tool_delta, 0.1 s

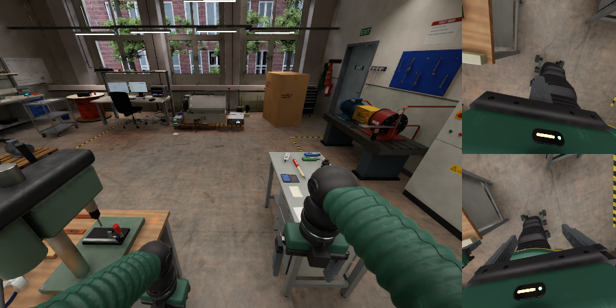R 169 448 224, 0 100 0, 99 0 -10, 110. L -166 633 210, 0 100 0, 99 0 -11, 0. Base. Head 6 29. Camera 1815, 0 49 87, 100 0 0

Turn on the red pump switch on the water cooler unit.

R499499500500500500500 L499499500500500500501 B547501512 E500501
